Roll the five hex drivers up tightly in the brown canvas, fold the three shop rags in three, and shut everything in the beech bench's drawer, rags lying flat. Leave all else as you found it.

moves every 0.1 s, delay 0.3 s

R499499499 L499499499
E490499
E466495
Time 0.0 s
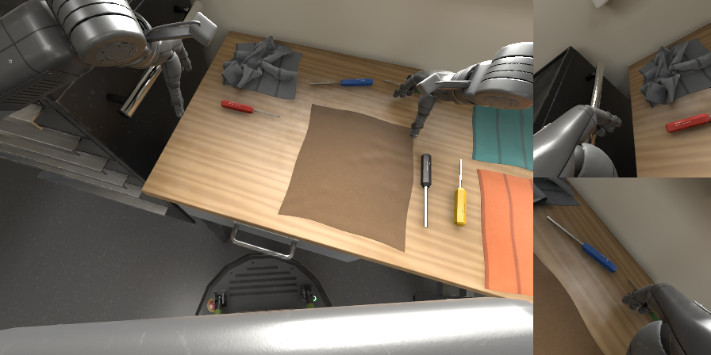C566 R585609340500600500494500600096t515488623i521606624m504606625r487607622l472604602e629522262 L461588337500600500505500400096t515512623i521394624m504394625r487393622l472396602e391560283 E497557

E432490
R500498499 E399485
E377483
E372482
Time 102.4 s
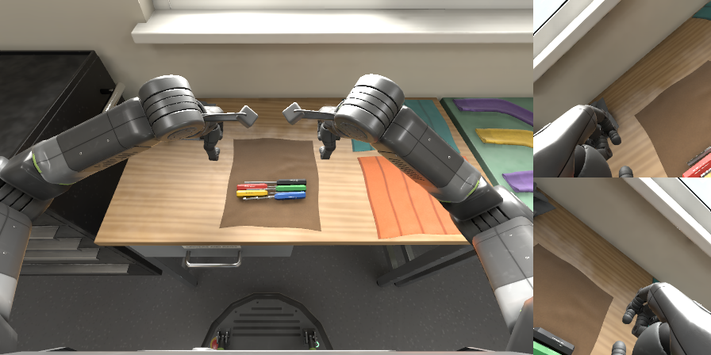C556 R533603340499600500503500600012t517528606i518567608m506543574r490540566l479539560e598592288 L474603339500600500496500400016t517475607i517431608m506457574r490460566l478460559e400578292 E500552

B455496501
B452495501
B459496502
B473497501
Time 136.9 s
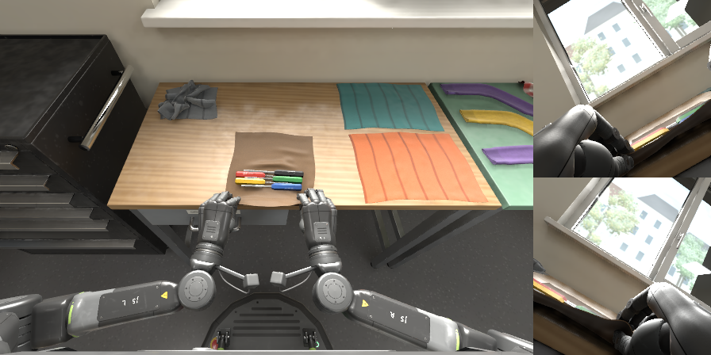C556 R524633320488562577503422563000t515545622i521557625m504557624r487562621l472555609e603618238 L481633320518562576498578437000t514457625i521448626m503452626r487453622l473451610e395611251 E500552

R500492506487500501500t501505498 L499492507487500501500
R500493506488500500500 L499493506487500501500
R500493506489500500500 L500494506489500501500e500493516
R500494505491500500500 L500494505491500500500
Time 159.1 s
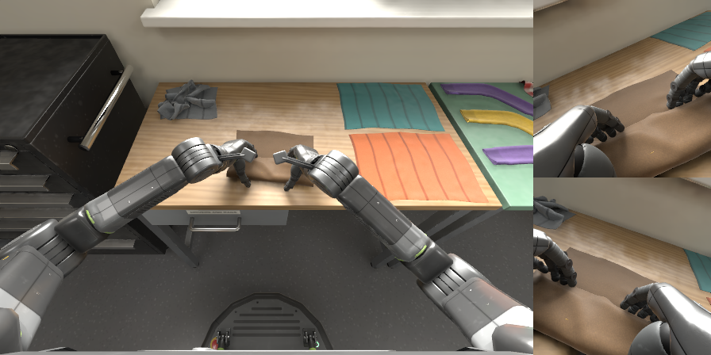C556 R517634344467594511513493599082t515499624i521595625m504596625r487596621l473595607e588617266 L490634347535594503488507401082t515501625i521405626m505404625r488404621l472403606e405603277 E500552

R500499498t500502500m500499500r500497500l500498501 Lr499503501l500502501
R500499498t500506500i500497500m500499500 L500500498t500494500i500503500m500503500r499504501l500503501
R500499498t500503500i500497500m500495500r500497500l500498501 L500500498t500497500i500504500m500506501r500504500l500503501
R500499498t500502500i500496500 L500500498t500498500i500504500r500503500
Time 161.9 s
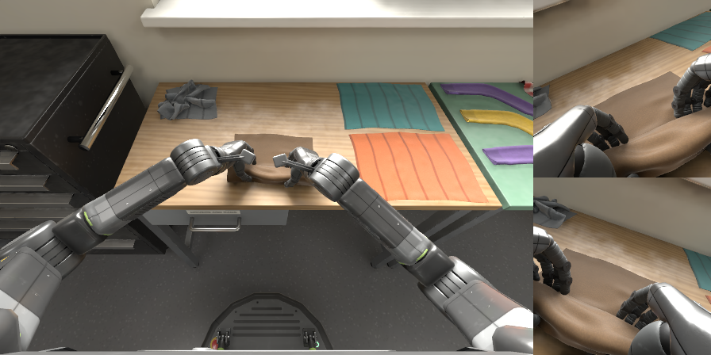C556 R517634342467594511513493599044t515518625i521576625m504576625r487573622l473573609e588617265 L490634345535594503488507401041t515481624i521426626m504423625r488425622l472428609e404603277 E500552

Rt500501500 Lr501500500
hold
hold
hold
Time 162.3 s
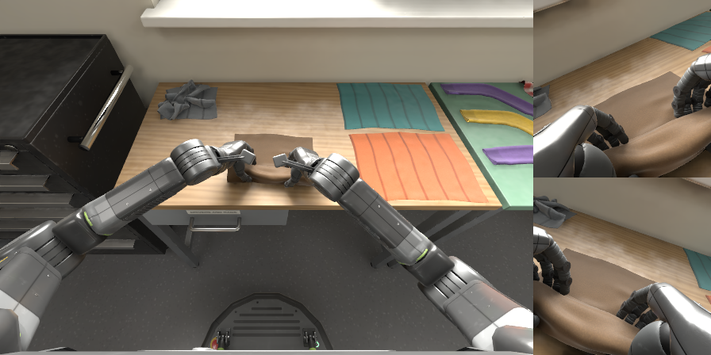C556 R517635342467594511513493599044t515518625i521576625m504576625r487573622l473572609e588617265 L490634345535594503488508401041t515482625i521427626m504424625r487425622l472428609e404603277 E500552

hold
hold
hold
hold
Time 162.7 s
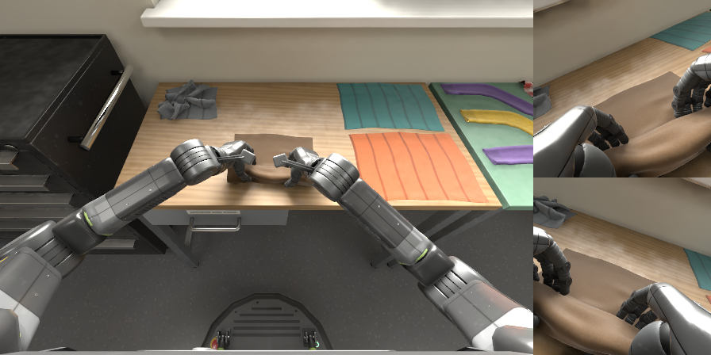C556 R517634342467594511513493599044t515517625i521576625m504576625r487573622l473572609e588617265 L490634345535594503488508401041t515482625i521427626m504424625r488424622l472428609e404603277 E500552

hold
hold
hold
hold
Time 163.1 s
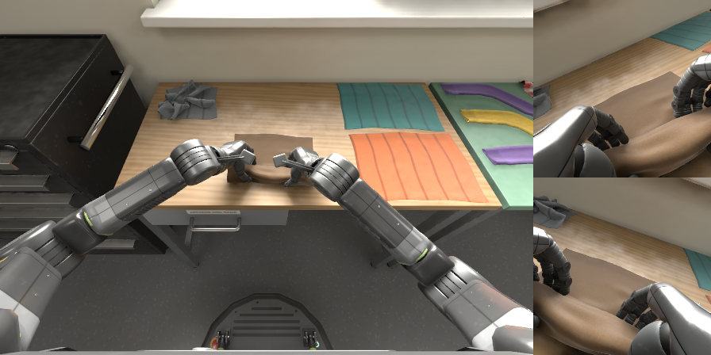C556 R517634342467594511513493599044t515517625i521576625m504576625r487573622l473572609e588617265 L490634345535594503488508401041t515482625i521427626m504424625r488424622l472428609e404603276 E500552

hold
hold
hold
hold
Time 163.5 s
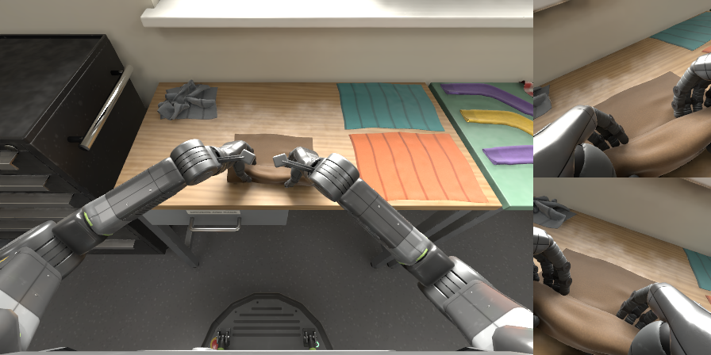C556 R517634342467594511513493599044t515517625i521576625m504576625r487573622l473572609e588617265 L490634345535594503488508401041t515482625i521427626m504424625r488424622l472428609e404603276 E500552

hold
hold
hold
hold
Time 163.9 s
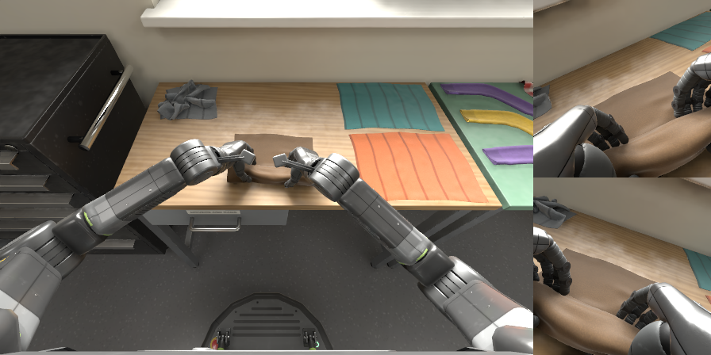C556 R517634342467594511513493599044t515517625i521576625m504576625r487573622l473572609e588617265 L490634345535594503488508401041t515482625i521427626m504424625r488424622l472428609e404603276 E500552

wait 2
R500499499
Ri500500501r500499500l500501500 Lt500499500i500499500m500501500l501500500
R500499498t500500499i500501500m500501500r500503500l500505500 Lt500501500i500498500m499500500r500499500l500496500
Ri500499500r500504500l500506500 Li500498500l500494500
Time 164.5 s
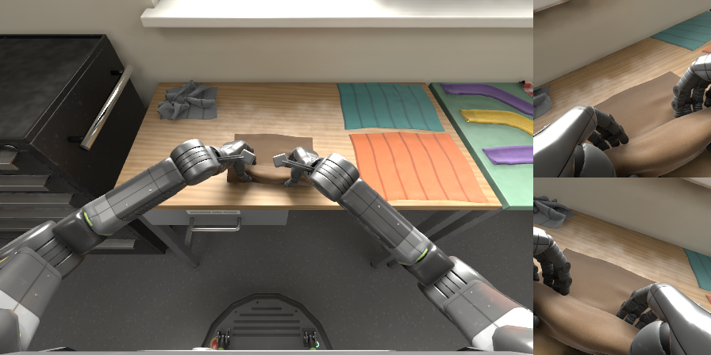C556 R517634342467594511513493599044t515517625i521576625m504576625r487573622l473572609e588618265 L490634345535594503488508401041t515482625i521427626m504424625r488424622l472428609e404603276 E500552

R500499498i500499500 L500500498i500498500l500494500
Rt500501501i500499500l500502500 Lm500501500
L500500499r499499500
R500499499
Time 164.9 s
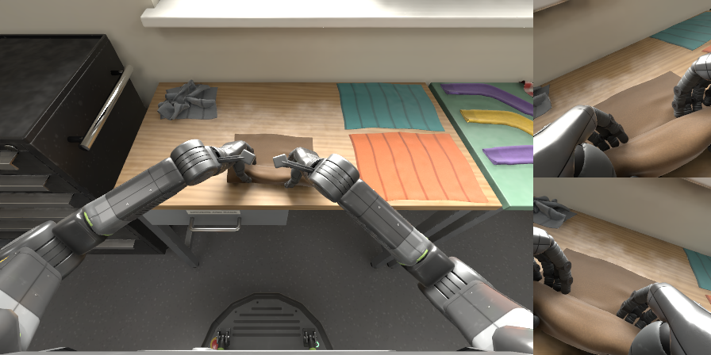C556 R517634342467594511513493599046t515517624i521577626m504577625r487576622l472577609e588618265 L490634345535594503488508401044t515483625i521425626m504423625r488424622l472423609e404603276 E500552

hold
Ri500498499 Lm500502500
R500499499t501503499i500497499m500498500r500498500l500499500 Lt500498500i500502500m500503500r501502500l500502500
Rt501506499m500499500r500495500l500495500 Lt500494499i500504499m500501500r501506500l500506500
Rt501511498i500495500m500499500 L500500499t501488498i500506499m500502499r500506500
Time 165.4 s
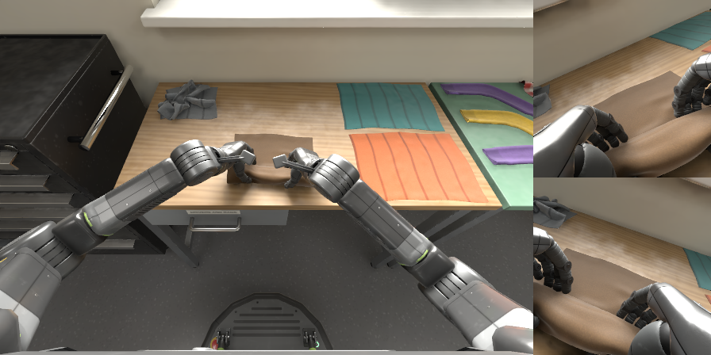C556 R517634341467594511513493599046t515517625i521577626m504577625r487577622l472579609e588618265 L490634345535594503488507401045t515483625i521424626m504423625r487423622l472421609e404603276 E500552

R500499499t501515497i500492499m500497499 Lt501485497i500507498m500504499r500505500
Rt501514497 Li500505499
Rt501513498i500493499m500497500r500497499l500499500 L500501499t500489498i500505499r500503499l500502500
Rt500508499m500496500r500497499l500498500 Lt500495500i500500501m500502500r500502499
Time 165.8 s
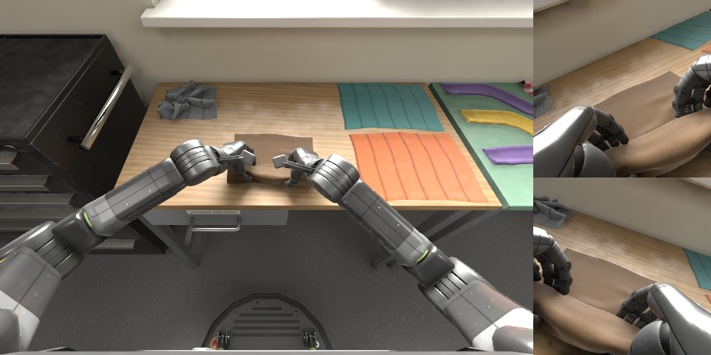C556 R517634341467594511513493599038t515522624i521575625m504575625r487573622l472574609e588618265 L490634345535594503488507401036t516478624i521429625m504424625r487426622l472427609e404603276 E500552

R500500499t500509499i500494500l500498500 L500500500500500500500t500496500
Rt500510498m500496500r500496500l500497500 Lt500495500i500501500m500503500l500502500
Rt500511497i500493499m500495499 L500500499t500494499m500504500r500501500
Rt500512497i500492499r500495500l500498500
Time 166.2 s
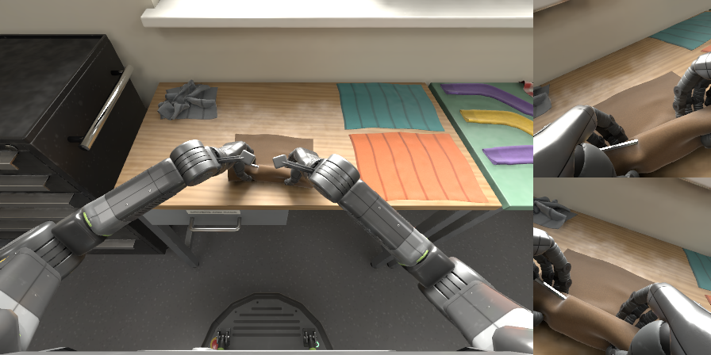C556 R517634341467594511513493599032t516526624i521572625m504574625r487572622l472572609e588618265 L490634345535594503487507401035t516477624i521430625m504424625r487427621l472428609e404603276 E500552

R500501499m500495499r501496499l500498500 Li500502500
R500501498
Rt500512497
Rt500512497i499493498m500496499l500499500 Lt500494499m500504499l501501500
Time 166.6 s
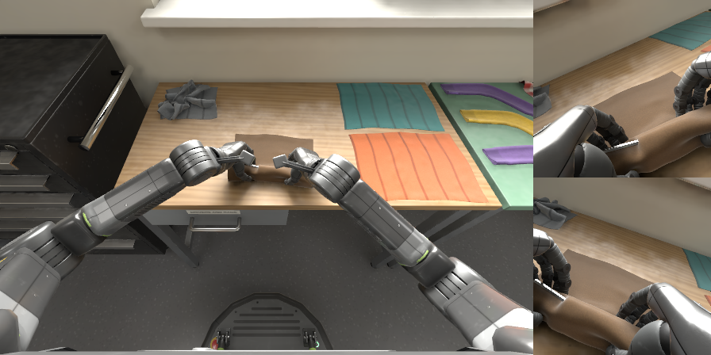C556 R517634341467594511513493599030t516527624i521571625m504573625r487571623l472570609e588618265 L490634345535594503487507401035t516477624i521430625m504424626r487427622l472430609e404603276 E500552

Rt500503500i499496499m500497500l500498500 Lt500493499i500502500
Rt499497501i500499500m500499500l500497500 Lt500491499r500502499
Rm500499500 Lt501490498i500503499m500503499
Rt499497501 Lt501488498i500504499m500504499l500501500
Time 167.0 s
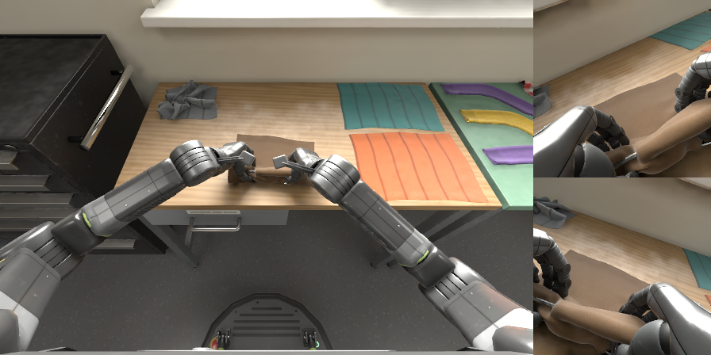C556 R517634341467594511513493599015t516537621i521566624m504569624r488568621l472568609e588618264 L490634345535594502487507401034t515478624i521431625m504426625r487426622l472430609e404603276 E500552

Rt500497501m500499500 Lt501487497m500505499
Rt500497501i499500500 Li500505499
Lt501486497
Rt500498500
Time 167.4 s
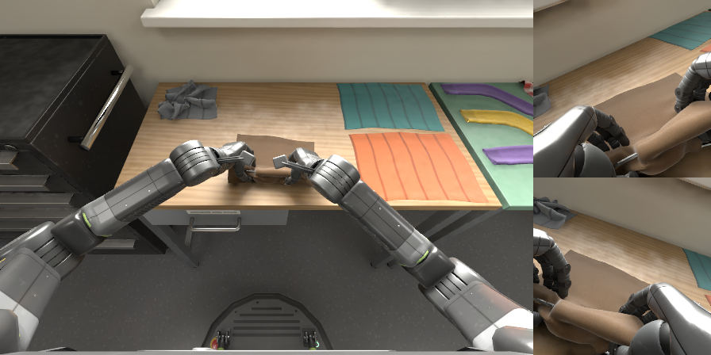C556 R517634341467594511513493599020t515533623i521566625m504569625r488568621l472566609e588618264 L490634345535594502487507401033t515477624i521432625m504426625r487425621l473431609e404603276 E500552

Rt500498500i500500501m500499500 Li499505499r500501500
Rt500496501i500501501m500500501r500501500l500502500 Lt501492499i499502500m500504499l500497500
Rt500495501i500502500m500501500r500502500l500505500 Lt501500500i500497500m500502500l500494500
Rt500494501i500503500r500503500l500507500 Lt500503501i500495501m500501500r500501500l500493500
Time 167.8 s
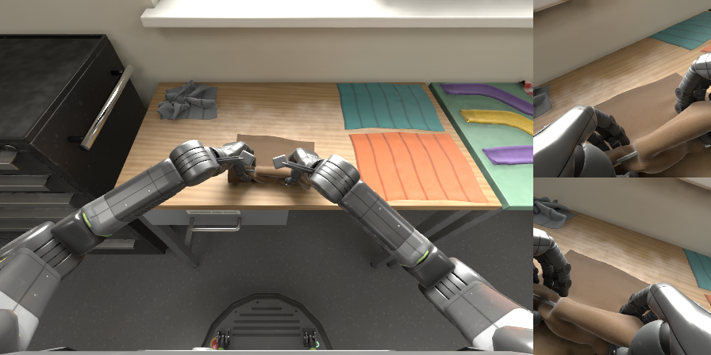C556 R517634341467594511513493599023t515530623i521567625m504569625r488568621l472566609e588618264 L490634345535594502487507401033t515477624i521432625m504426625r487425621l473431609e404603276 E500552

R500500500 Lt500504500i500495500
Rt500497500 Li500497500
Rt500497500i500502500m500502500r500502500l500503500 Lt501503500i500498500m500499500r500498500l500498500
Rl500502500 Lt501502500l500498500
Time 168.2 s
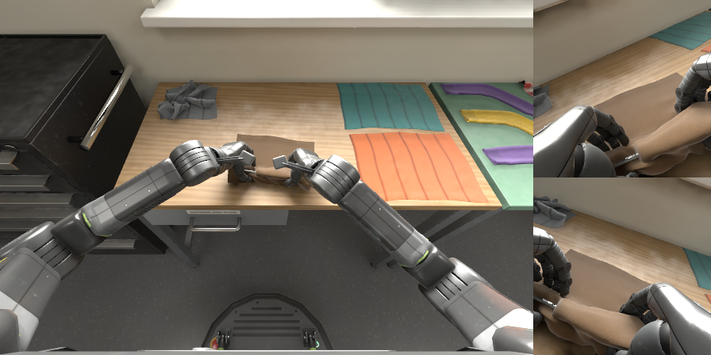C556 R517634341467594511513493599032t515524625i521570625m504571625r488571621l472572609e588618264 L490634345535594503487507401038t514480625i521427626m504426626r487426622l473425609e404603276 E500552

Lt500501500m500498499
hold
Rt500498500i500502500m500502500r500503500l500502500 Lt500501500i500498500m500498500r500498500l500498500
hold
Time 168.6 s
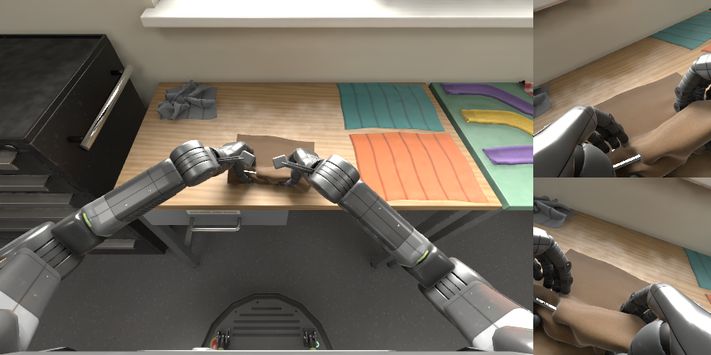C556 R517634341467594511513493599037t515521625i521572626m504573625r488573621l472575609e588618264 L490634345535594503487507401042t515482624i521425625m504425625r487424622l473422609e404603276 E500552

hold
hold
Rt500497500i500503500m500502500r500502500l500503500 L500499500t500502500i500498500m500499500r500498500l500498500
R501499500
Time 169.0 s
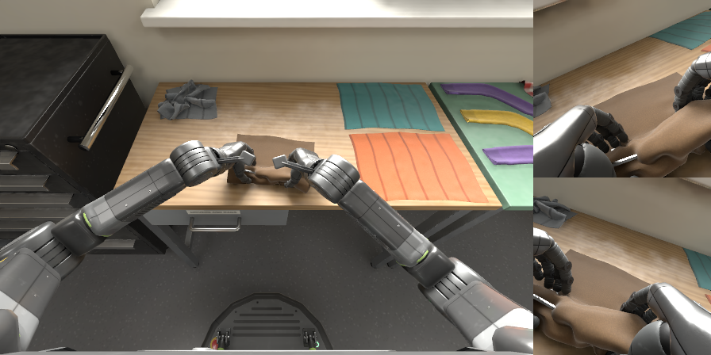C556 R517634341467594511513493599041t515519625i521574626m504575625r488575621l472577609e588618264 L490634345535594502487507401045t515483624i521423625m504423625r487423621l473421609e404604276 E500552

Rt500498500i500502500 Lm500499500
hold
Rt500498500i500502500m500502500r500502500l500502500 Lt500502500i500498500m500498500r500498500l500498500
hold
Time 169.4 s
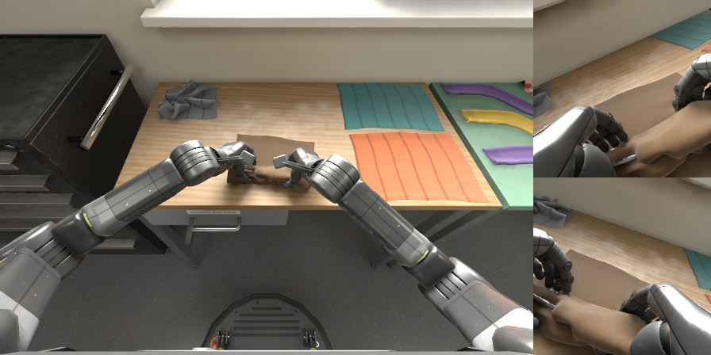C556 R517634341467594511513493599045t515517625i521577626m504577625r488577621l472579609e588618264 L490634345535594502487507401048t515484624i521422625m504422625r487421621l473419609e404603276 E500552

R500499500
hold
Rt500497500i500502500m500502500r500503500l500502500 Lt500502500i500498500m500498500r500498500l500498500
L500499500
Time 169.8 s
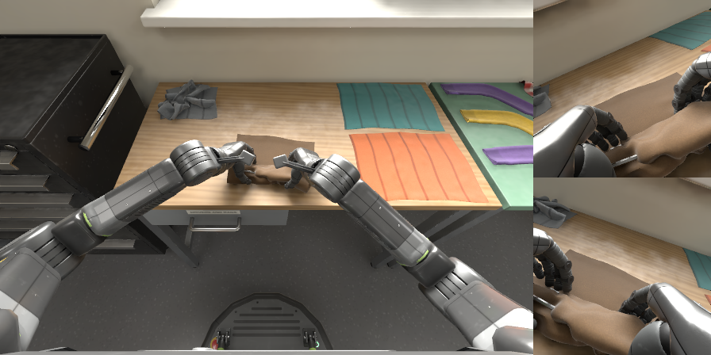C556 R517634341467594511513493599049t515515625i521579626m504579626r488579621l472581609e588618265 L490634345535594502487507401051t515486624i521420625m504420625r487419621l473417609e404603276 E500552

Ri500502500l500502500
hold
Rt500498500i500503500m500502500r500502500l500503500 Lt500502500i500498500m500498500r501498500l500499500
Rl500502500
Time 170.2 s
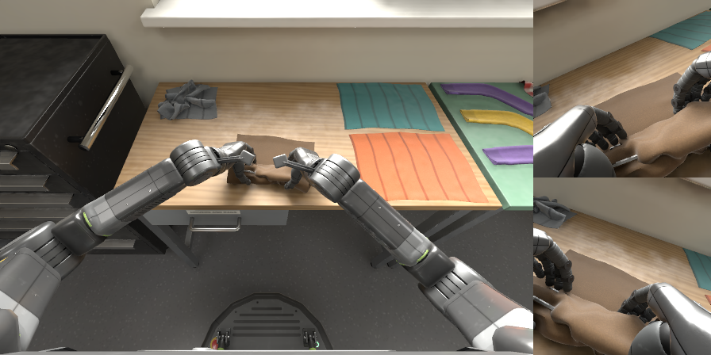C556 R517634341467594511513493599053t515513625i521580626m504581626r488581621l472583609e588618265 L490634345535594502487507401054t515488624i521418625m504418625r487417621l472415609e404603276 E500552

R500499500 Lr500499500l500499500
hold
Rt500497500i500502500m500502500r500503500l500502500 Lt500502500i500498500m500498500r500498500l500498500
hold
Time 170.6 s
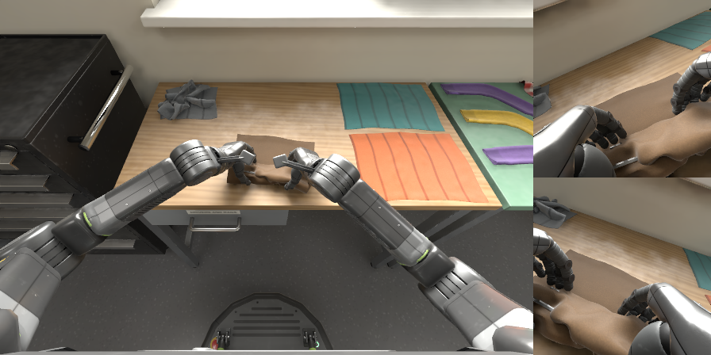C556 R517634341467594511513493599057t515511625i521583626m504583626r488583621l472586609e588618265 L490634345535594502487507401057t515489624i521417625m504416625r488416621l472414609e404603276 E500552

L501499500r500499500
hold
hold
hold
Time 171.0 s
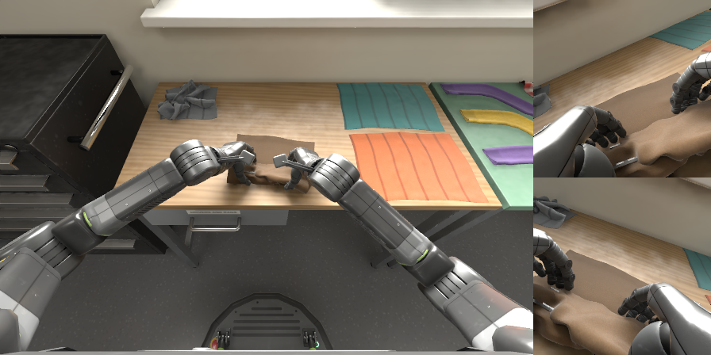C556 R517634341467594511513493599062t515509625i521585626m504585625r488586621l472588609e588618265 L490634345535594502487507401061t515491624i521415625m504415625r488414621l472412609e404603276 E500552

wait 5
R500498499t500499500i500501500m500502500r500501500l500501500 L500498499t500502500i500499500m500499500r500499500l500499500
R500496499t500498500i500502500m500503500r500502500l500502500 L500496499t500503500i500498500m500498500r500498500
R500493500i500502500m500502500 L500493499
R500490500 L500491499l500499500
R500488499e502496507 L500488500e497494505
R500487499 L500486500
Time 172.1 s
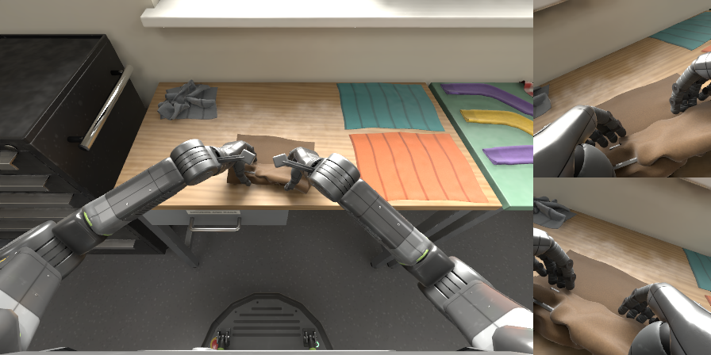C556 R517633341467594511513493599065t514507625i521586626m504587625r488587621l472589609e588617265 L490633345535594502487507401065t515493625i521413625m504413625r487413621l472411609e404603277 E500552

R501487499 L500486499
R500485499 L500486499
R501486499500498499500 L499487499500501501500
R502488500501496499500 L498488500501503501500
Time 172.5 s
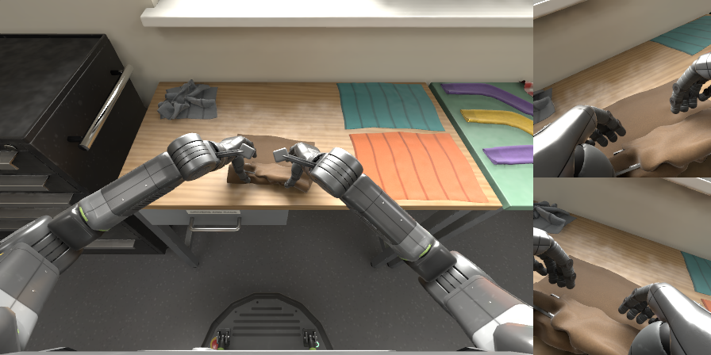C556 R517629341467594511513493599066t514507625i521587626m504587625r488588621l472588610e589616268 L490628345535594502487507401066t515494625i521413625m504413625r487412621l472410609e404601279 E500552

R505490501501494498500 L496489501501505502500
R507492501501491497500 L494491502502507503500
R510493501501488495500 L492493502502509504500
R511494501502486495500 L490495502503510504500
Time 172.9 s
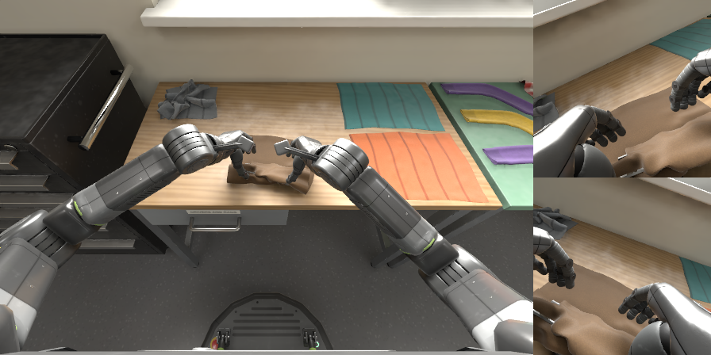C556 R518623341467594510509492599066t514507625i521587626m504587625r488588621l472588610e590614270 L489624345534594502485508401066t515494625i521413625m504413625r487412621l472410609e402598280 E500552

R512495502502485495500 L489495502503511504500
R512496501502485495500 L489496502503511504500
R512495501503486495500 L490495503503511504500
R511495501503486496500 L490496503504511505500
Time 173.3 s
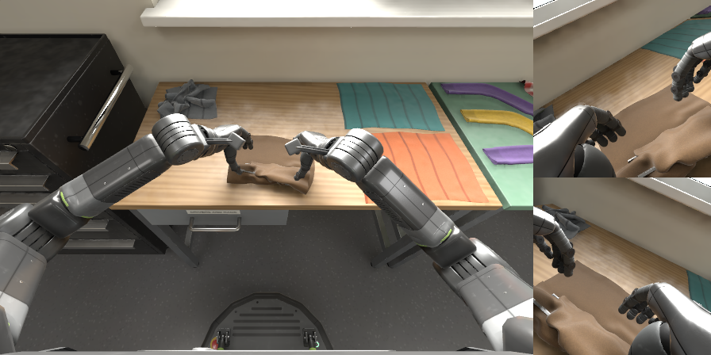C556 R521621342472596507494491599066t514507625i521587626m504587625r488588621l472588610e595610271 L486621346529596501473510404066t515494625i521413625m504413625r487412621l472410609e400595281 E500552

R511495502503486496500 L490495502504510504500
R512496501503485496500 L489495502504510504500
R511496500504485496500 L489495502504511504500
R511495501504486496500 L489495502504511503500
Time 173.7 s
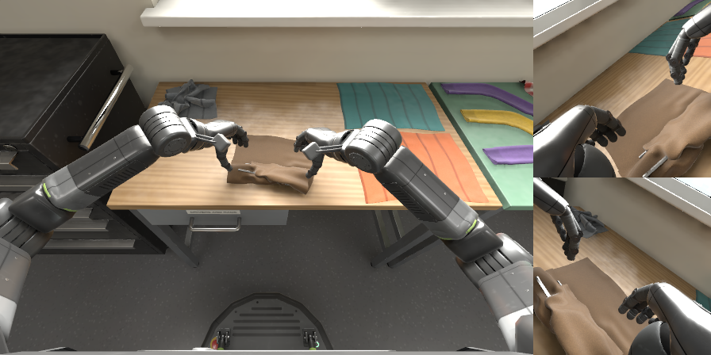C556 R527620343478597505469488594066t514507625i521587626m504587625r488588621l472588610e604603272 L481620348522598502455512411066t515494625i521413625m504413625r487412621l472410609e395589280 E500552

R511495501504486496500 L490496502504511503500
R512495501504486496500 L489495502505511503500
R512495500504486497500 L489495502505510503500
R511496500504486498500 L490495502505510503500
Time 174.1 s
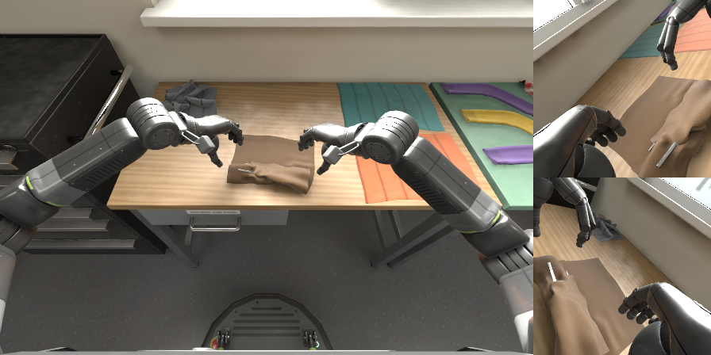C556 R532618344483598506449486585066t514507625i521587626m504587625r488588621l472588610e610598271 L476618349518598505441514420066t515494625i521413625m504413625r487412621l472410609e391586280 E500552

R510496500505487498500 L491496502504509502500
R509496501504489498500 L492497502503507501500
R507497500502493499500 L494497501503505501500
R504498499501496499500 L496497500502504501500
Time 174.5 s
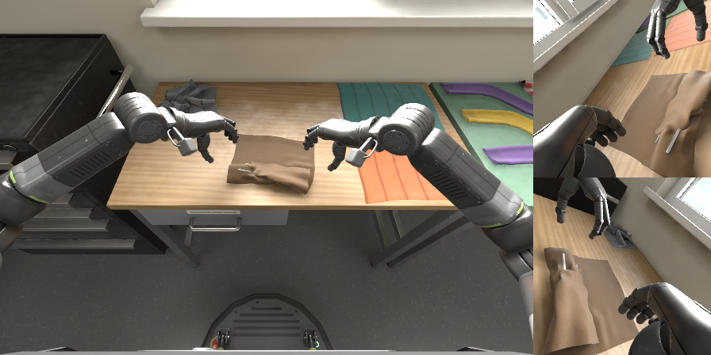C556 R536617344486599509434484573066t514507625i521587626m504587625r488588621l472588610e613594270 L472617350514599509431516430066t515494625i521413625m504413625r487412621l472410609e389583279 E500552

R502499499501498499500 L498498499
hold
hold
hold
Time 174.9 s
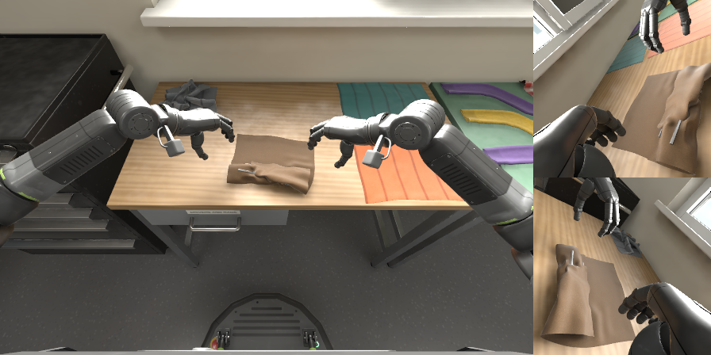C556 R539616345487598511425483564066t514507625i521587626m504587625r488588621l472588610e616592270 L469616351514598512424518437066t515494625i521413625m504413625r487412621l472410609e388582278 E500552

Lt505498501i500496500m500499500
Lt531481499i501485498m500489501r500496500
Lt552456486i503462487m500470499r499484499l498496499
Lt548435468i504456478m500448486r497465493l493482491
Lt516428455i504467479m501453481r496452479l490472481
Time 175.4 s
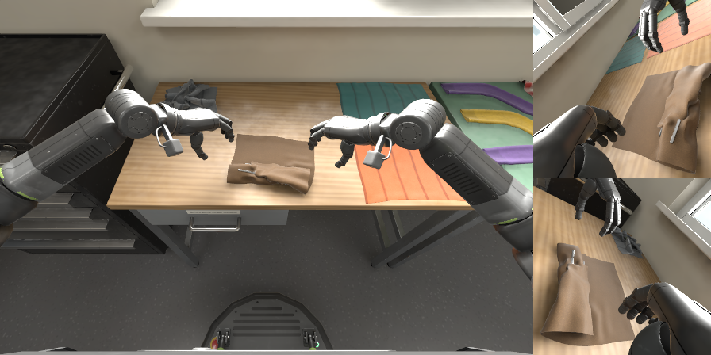C556 R539616345487598512425483564066t514507625i521587626m504587625r488588621l472588610e616592270 L469616351514598511424518437066t526489626i522407625m504409626r487411621l472410609e388582278 E500552

Lt487444463m501472483r496463478l491474479
Lt482469478i501492492m500490491r498482485l494483484
Lt493491492i499500500m500498498l497490489
Lt498506505i494521517m499522514r500507507l499497497
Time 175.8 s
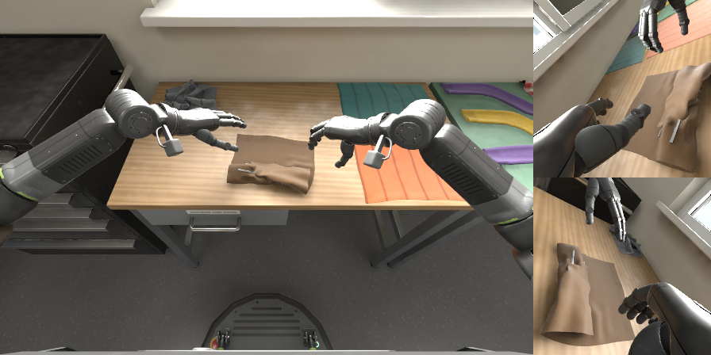C556 R539616345487598512425483564066t514507625i521587626m504587625r488588621l472588610e616592270 L469616351514598511424518437035t568408581i526362602m504353609r483361604l463385594e388582278 E500552

Lt495521513i491555529m499569517r502544522l502519514
Lt484534513i492579521m501596483r505588504l510562516
Lt472543502i497564507m503574454r507587464l516579484
Lt471537497i500534498m502532456r505551450l512556460
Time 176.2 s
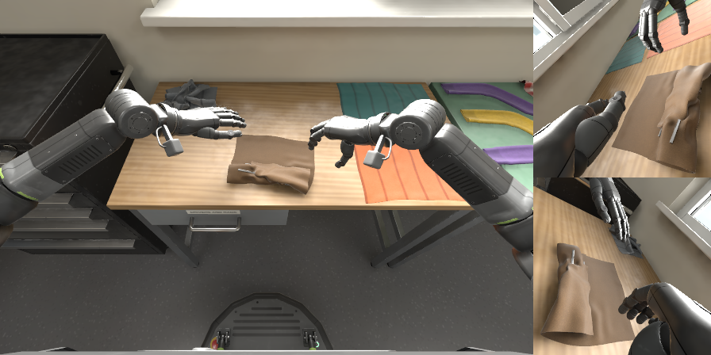C556 R539616345487598512425483564066t514507625i521587626m504587625r488588621l472588610e616592270 L469616351514598511424518437008t557406582i520383619m503382623r483372612l461382591e388582278 E500552

Lt482522494l509519464
Li500503499m500501494l503502486
Lt496503496i500503499m500500497r500500494l501500494
R499499500 L500499499500499500500t497503498i501505498
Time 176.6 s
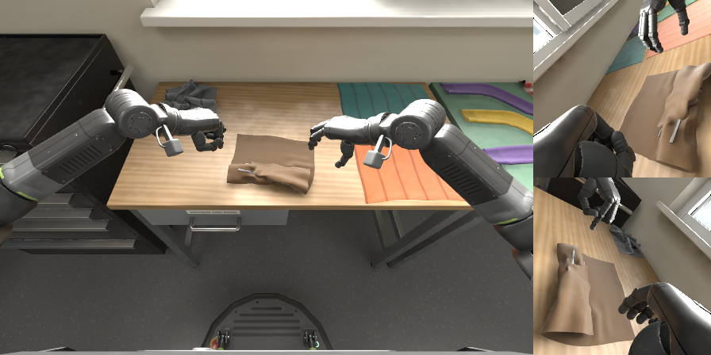C556 R539616345487598512425483564066t514507625i521587626m504587625r488588621l472588610e616592270 L469616351514598511424518437000t526452585i516446626m506456577r490460572l477461566e388582278 E500552

R498500501500499500500 L501500498500498501500t498502499
R496501504499497499500 L502501497499495501500
R493503508499496499500 L504501496499492501500e501499502
R491504512498494498500 L505502494498490502500
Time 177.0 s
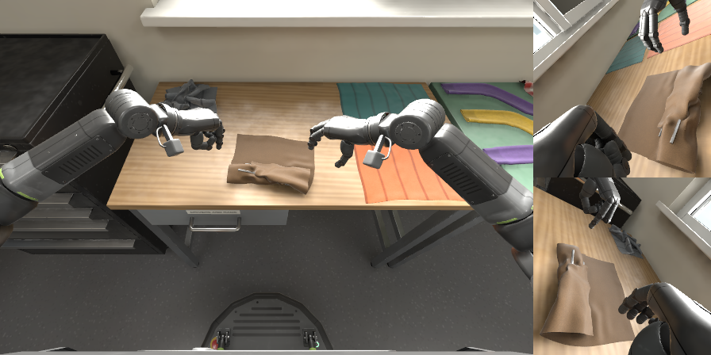C556 R539616345487598512425483564066t514507625i521587626m504587625r488588621l472588610e615592270 L469616351513598511425518436000t522455581i517451625m506456574r490460567l477461560e388582278 E500552

R489506514498493497500 L506503493498488503500
R488505515498493497500 L508504493497486503500
R487506515498492497500 L508503493497485502500
R487506516498492497500 L507503493497485502500
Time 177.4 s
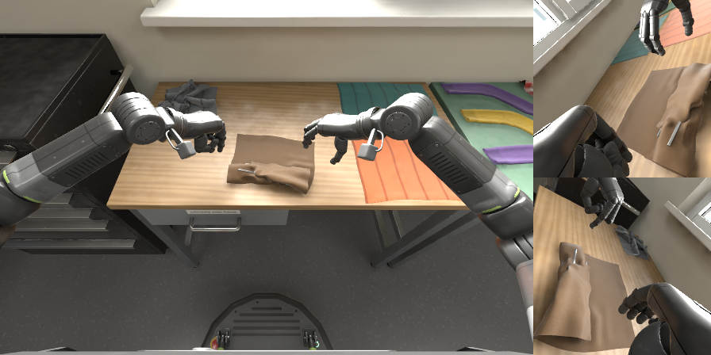C556 R535619350489599508419487557066t514507625i521587626m504587625r488588621l472588610e610592277 L471618349509599510434513426000t521456581i517452624m506456574r490460566l478461560e389583279 E500552

R488507516499492497500 L507503493497485502500
R488506516499493497500 L507503493497486502500
R488506516499493496500 L507504493497485502500
R488506515499493496500 L507504493496486502500
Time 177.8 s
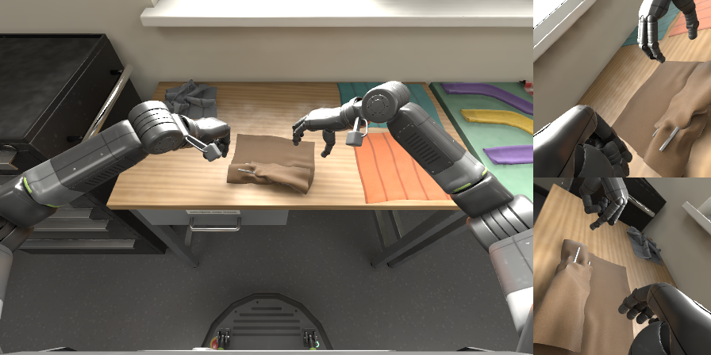C556 R531621356492600504413492549066t514507625i521587626m504587625r488588621l472588610e603592283 L473619347504600507450509414000t521456581i517452624m506456574r490460566l478461560e392585281 E500552

R489506513499493497500 L506504494496487502500
R491507511499494498500 L505505495497490501500
R493508508499496498500 L504506496498492501500
R496508504500498499500 L502506497499495501500
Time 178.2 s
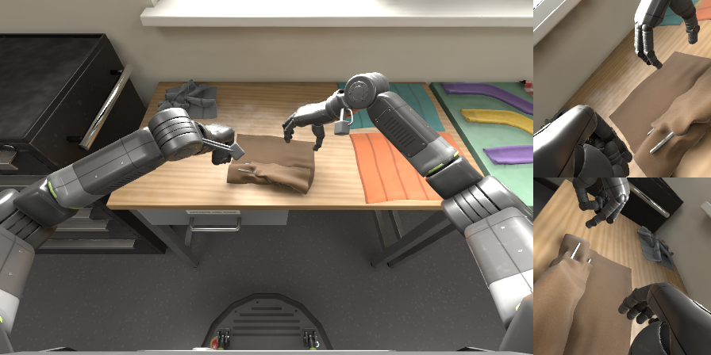C556 R526625363497600501408497540066t514507625i521587626m504587625r488588621l472588610e594590291 L476621344501600503469503405000t521456581i517452624m506456574r490460566l478461560e398589284 E500552

R498509502 L502507498
R500510500 L501508498
R500510499 L500508499
R500509499 L500507499
